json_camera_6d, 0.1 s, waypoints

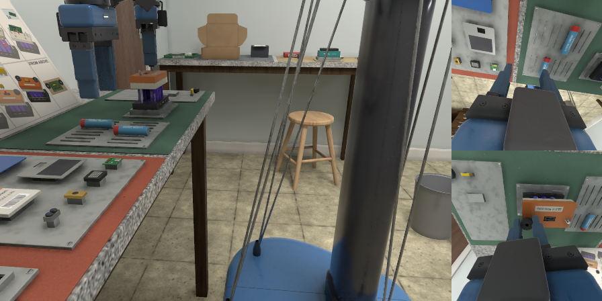R -187 -227 844, 0 94 35, 13 35 -93, 24. L -209 -105 557, 0 94 35, 9 -34 93, 58. Base. Camera 1001, 0 -94 -35
{"right": {"position": [-0.187, -0.227, 0.844], "rotation": [0.992, -0.043, 0.119, 0.127, 0.347, -0.929], "gripper": 0.024}, "left": {"position": [-0.209, -0.105, 0.557], "rotation": [-0.996, -0.034, 0.088, 0.094, -0.345, 0.934], "gripper": 0.058}, "base": [0.000, 0.000, 0.000]}

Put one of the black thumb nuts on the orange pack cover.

{"right": {"position": [-0.187, -0.220, 0.847], "rotation": [0.996, -0.030, 0.083, 0.088, 0.348, -0.933], "gripper": 0.021}, "left": {"position": [-0.209, -0.105, 0.557], "rotation": [-0.996, -0.034, 0.082, 0.089, -0.342, 0.935], "gripper": 0.058}, "base": [0.000, 0.000, 0.000]}
